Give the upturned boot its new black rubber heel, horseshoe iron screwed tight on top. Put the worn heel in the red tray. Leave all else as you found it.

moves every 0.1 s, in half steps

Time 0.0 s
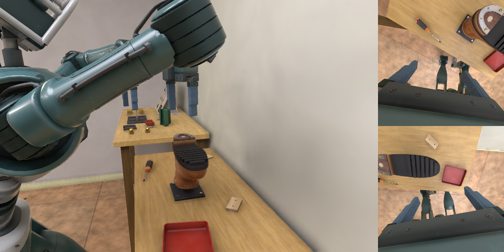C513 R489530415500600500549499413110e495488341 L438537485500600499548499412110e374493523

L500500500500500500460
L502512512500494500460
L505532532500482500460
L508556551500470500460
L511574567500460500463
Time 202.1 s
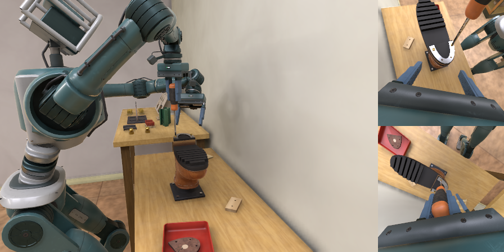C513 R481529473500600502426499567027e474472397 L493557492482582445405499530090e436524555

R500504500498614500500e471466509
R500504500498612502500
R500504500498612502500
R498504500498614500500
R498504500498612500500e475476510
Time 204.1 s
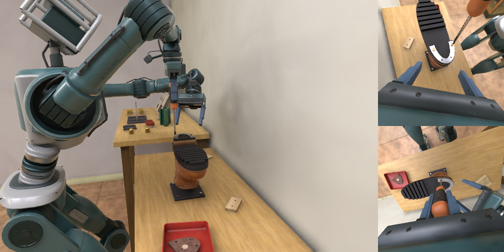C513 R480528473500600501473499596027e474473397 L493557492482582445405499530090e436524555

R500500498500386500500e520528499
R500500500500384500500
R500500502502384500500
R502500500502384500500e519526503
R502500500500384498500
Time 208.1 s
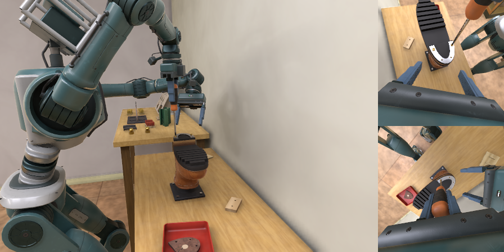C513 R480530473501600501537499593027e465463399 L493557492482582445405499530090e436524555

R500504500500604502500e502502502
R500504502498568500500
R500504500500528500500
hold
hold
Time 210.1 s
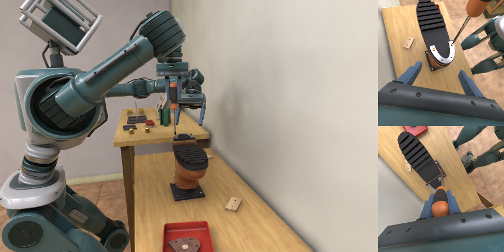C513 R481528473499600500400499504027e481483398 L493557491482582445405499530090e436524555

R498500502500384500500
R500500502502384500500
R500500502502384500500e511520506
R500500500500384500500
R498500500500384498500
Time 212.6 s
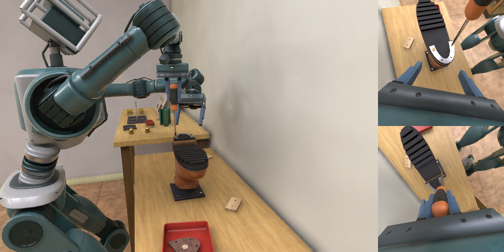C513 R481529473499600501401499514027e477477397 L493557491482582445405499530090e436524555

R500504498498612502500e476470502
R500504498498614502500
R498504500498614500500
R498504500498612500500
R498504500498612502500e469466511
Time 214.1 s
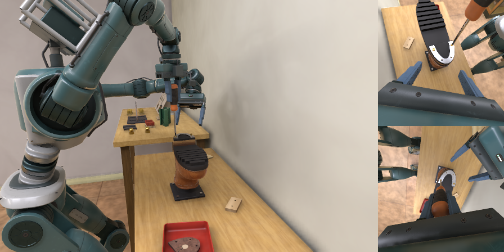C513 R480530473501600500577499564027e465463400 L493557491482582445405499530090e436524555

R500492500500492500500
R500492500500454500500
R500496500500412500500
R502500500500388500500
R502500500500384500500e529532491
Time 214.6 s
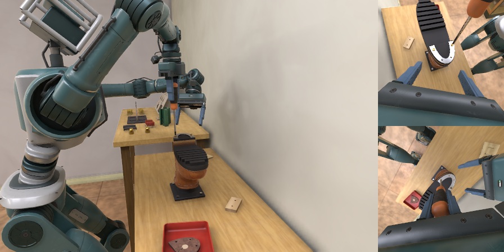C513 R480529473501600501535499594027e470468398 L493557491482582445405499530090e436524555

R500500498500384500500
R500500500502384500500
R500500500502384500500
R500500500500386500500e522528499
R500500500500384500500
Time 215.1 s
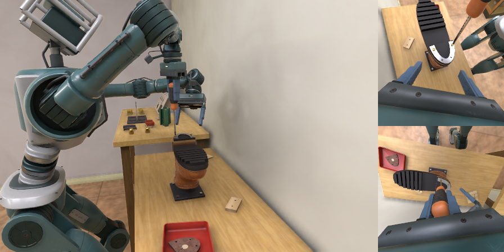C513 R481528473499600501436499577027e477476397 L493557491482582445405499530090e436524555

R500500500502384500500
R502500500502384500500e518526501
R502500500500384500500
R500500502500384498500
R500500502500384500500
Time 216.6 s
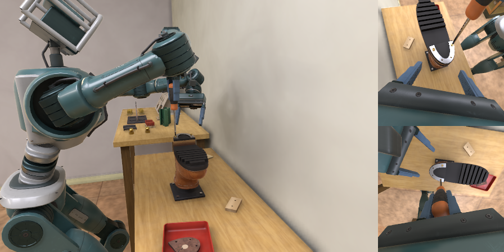C513 R481529473500600499558499419027e487493401 L493557492482582445405499530090e436524555

R500508500500508500500e491478491
R500504500500570500500e489476494
R502504500498604500500
R502504500498612500500
R502504498498614500500e487476494
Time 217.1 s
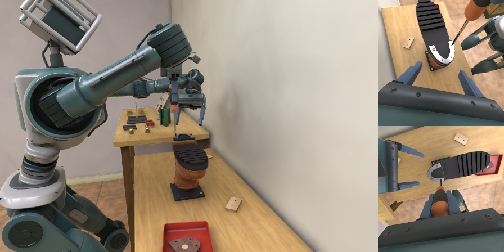C513 R481530473500600499520499402027e484488399 L493557492482582445405499530090e436524555

R502504498498616500500
R502504498498616500500e483472493
R500504498498614500500
R500504498498614500500
R500504498498614500500
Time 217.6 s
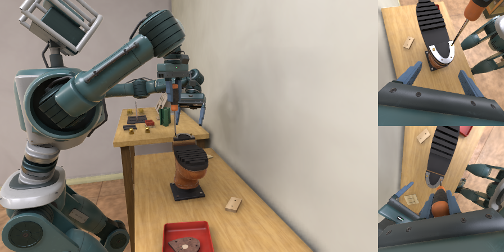C513 R481530473499600500421499438027e480481398 L493557492482582445405499530090e436524555

R500504498498614500500
R500504498498614500500
R500504498498614500500
R500504498498612502500e480472499
R500504498498612502500
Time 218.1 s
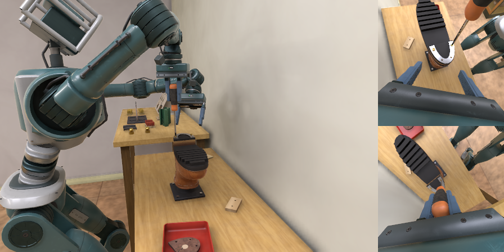C513 R481530473499600501406499533027e476475397 L493557491482582445405499530090e436524555

R498504498498614500500
R498504500498614500500e473466506
R498504500498614502500
R500504500498614502500
R498504500498612502500e467466511
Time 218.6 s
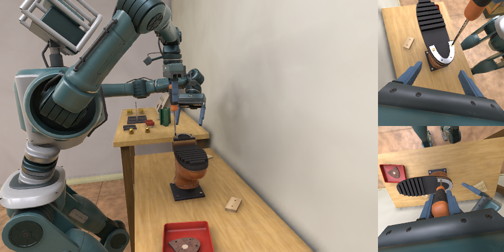C513 R481530473500600501478499598027e469467398 L493557491482582445405499530090e436524555

R498504500498612500500
R498504500498612500500e479480509
R500504500500614502500e491492506
R502504500500606502500e502502502
R500504500500568502500
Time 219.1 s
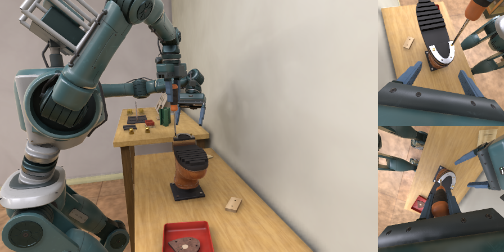C513 R480530473501600501569499572027e464463400 L493557491482582445405499530090e436524555

R500504502500528500500
hold
hold
R500498500
R500492500500492500500
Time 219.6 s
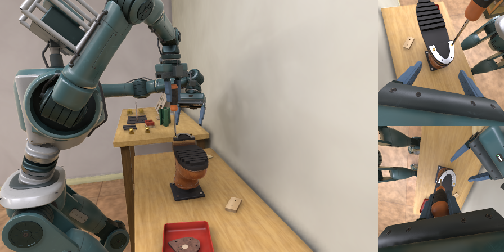C513 R480530473501600500577499564027e464462400 L493557491482582445405499530090e436524555

R500490500500454500500
R500494500500412500500
R502500498500388500500
R502502498500384500500
R500500500500384500500
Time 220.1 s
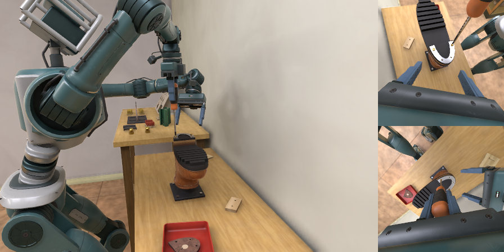C513 R480529473501600501514499599027e471469398 L493557491482582445405499530090e436524555

R500500500502384500500
R502500500502384500500
R502500500500384500500e522528499
R500500500500384500500
R500500500500384500500
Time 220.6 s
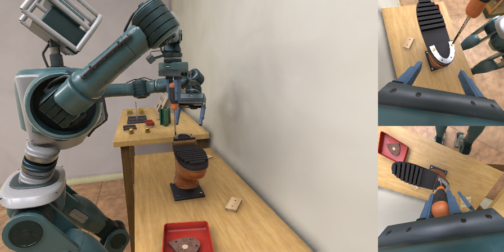C513 R481529473499600501429499570027e478478397 L493557491482582445405499530090e436524555

R500500500500384500500
R500500502502384500500e515524504
R500500502502384500500
R500500500500384500500
R500500500500384500500
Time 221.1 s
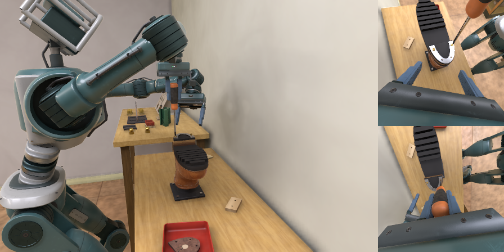C513 R481529473499600500407499463027e483485398 L493557492482582445405499530090e436524555

R500500502502384500500e513522506
R500500502502384500500
R500500500500384500500
R500500500500384500500
R498500500500384500500e507514505
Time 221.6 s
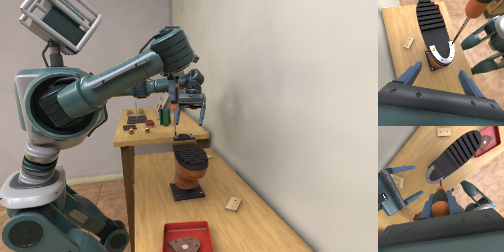C513 R481529473499600499485499401027e486492400 L493557492482582445405499530090e436524555

R498502500500384498500e498498500
R498502500502388498500
R498506500500406500500e504512501
R500510500500438502500e500498498
R500508500498508500500e491476493
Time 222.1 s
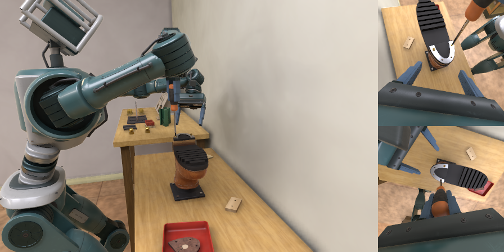C513 R481530473500600499566499425027e486493400 L493557492482582445405499530090e436524555

R500504500498572500500e487472494
R502504500498604500500
R502504500498612500500
R502504498498614500500e487474494
R502504498498614500500
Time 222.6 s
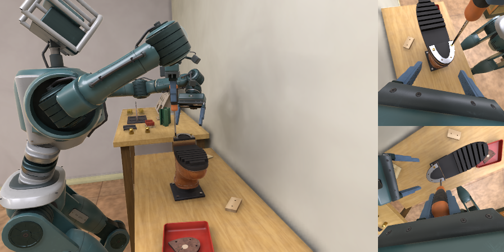C513 R481530473499600499490499401027e483486399 L493557492482582445405499530090e436524555

R502504498498614500500
R502504498498612500500e485474494
R500504498498612500500
R500504498498614500500
R500504498498612500500
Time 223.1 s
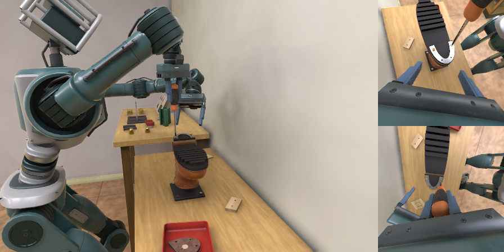C513 R481530473499600500410499456027e479480397 L493557491482582445405499530090e436524555

R500504498498612500500
R500504498498612500500
R500504498498614500500
R500504498498612500500e476470502
R498504498498612500500
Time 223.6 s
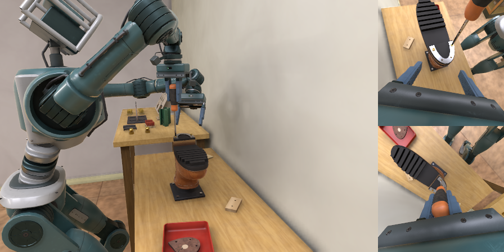C513 R481530473499600502415499552027e475474397 L493557491482582445405499530090e436524555

R498504500498612500500
R500504500498612502500e471468509
R500504500498612502500
R498504500498612500500
R498504500498612500500
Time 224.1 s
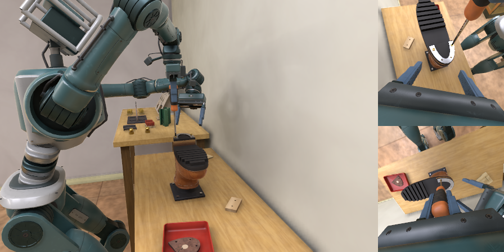C513 R480530473501600501498499600027e467465398 L493557492482582445405499530090e436524555

R500504500498612502500e480478511
R500504500498612502500e487488508
R500504500498606500500e501500504
R500504500498568500500
R500504500500528500500
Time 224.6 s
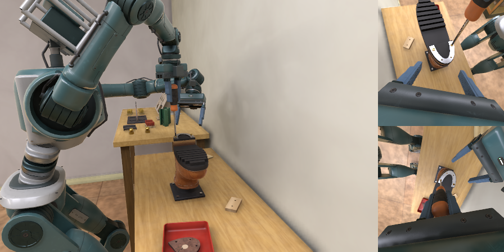C513 R480530473501600500575499566027e465463400 L493557492482582445405499530090e436524555

R500504500500506500500
hold
R500502500
R500498500
R500492500500492500500
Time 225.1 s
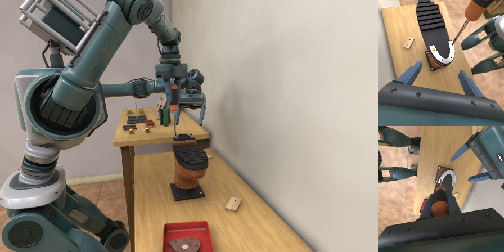C513 R480530473501600500577499564027e464463400 L493557492482582445405499530090e436524555

R500492500500454500500
R500496500500410500500
R502500500500388500500
R502500500500384500500
R500498500500384500500
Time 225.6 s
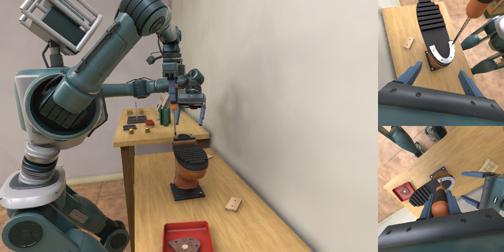C513 R480529473500600501514499599027e471469398 L493557491482582445405499530090e436524555

R500500498502384500500
R500500498502384500500e523528494
R500500500500384500500
R500500502500384500500
R502500500500384500500
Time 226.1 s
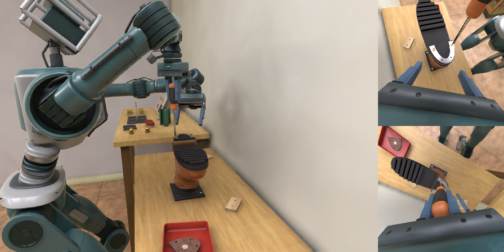C513 R481529473499600500415499553027e478478397 L493557492482582445405499530090e436524555

R502500500502386500500e516526501
R500500500502386500500
R500500502502384500500
R500500500500384500500
R500500500500384498500e513522508
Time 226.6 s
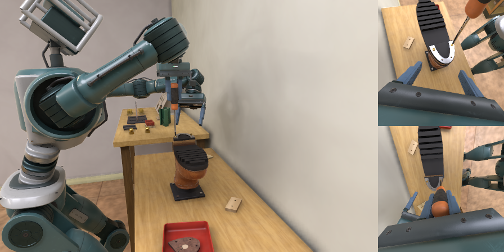C513 R481529473499600500411499454027e483485398 L493557492482582445405499530090e436524555

R500500502500384498500
R500500502500384500500
R500500502500384502500e511522506
R498500500502384500500
R498500500502384500500e507516505
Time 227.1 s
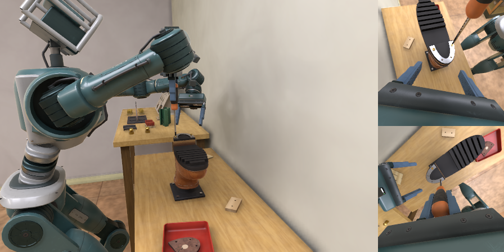C513 R481529473500600500495500400027e486491400 L493557492482582445405499530090e436524555

R498502500500384500500e500502502
R500502500500388500500
R498506500500406498500
R500510500500438500500
R500508500500508500500e500498498
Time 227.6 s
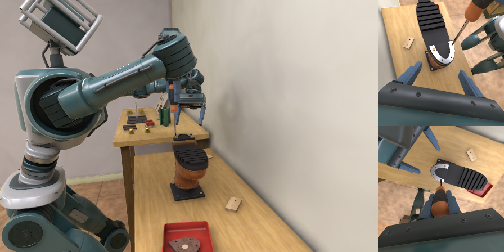C513 R481530473500600499566499425027e487494401 L493557491482582445405499530090e436524555

R502504500498574500500e493482495
R500506500498608500500
R502506500498616500500
R502506498498618500500e487474492
R502504498498618500500
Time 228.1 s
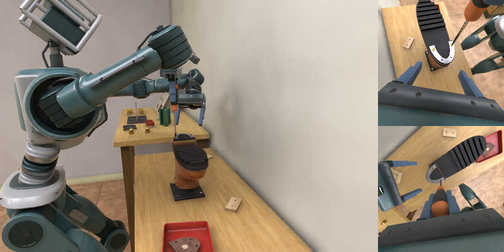C513 R481530473499600500477499403027e485489399 L493557491482582445405499530090e436524555

R502504498498618500500
R502504498498616500500e487476492
R502504498498618500500
R500504498498618500500
R500504498498616500500e483470495
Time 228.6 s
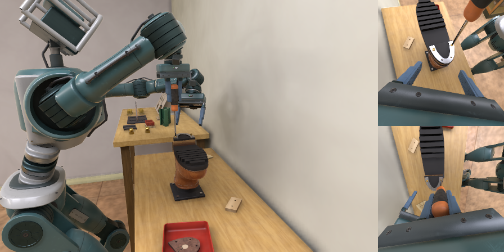C513 R481530473499600500405499469027e481483398 L493557492482582445405499530090e436524555

R500504498498616500500
R500504498498618500500
R500504498498616500500
R500504498498616500500
R500504498498616500500
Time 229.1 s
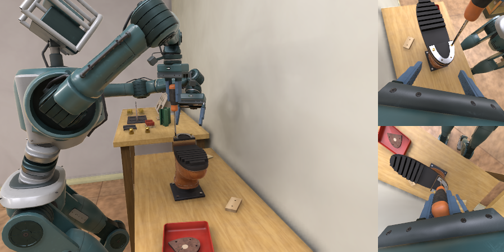C513 R481530473500600501425499566027e477476397 L493557491482582445405499530090e436524555

R500504498498614500500
R500504498498616502500
R500504500498616502500e471468507
R498504500498616500500
R498504500498616500500
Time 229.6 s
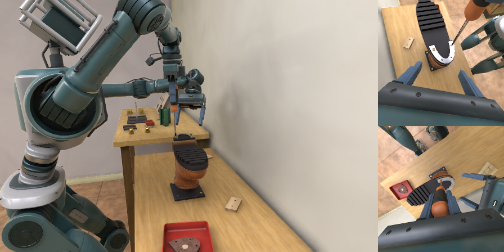C513 R480530473501600501518499598027e470468398 L493557492482582445405499530090e436525555

R500504500498608500500
R500504500498570502500
R500504500500528500500
R500504500500506500500
hold
R500502500
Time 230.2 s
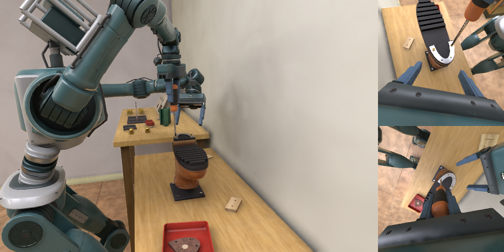C513 R480530473501600501556499583027e466465399 L493557491482582445405499530090e436524555

R500498500
R500492500500492500500
R500490500500454500500e510508496
R500494500500412500500e521520493
R502500500500388500500
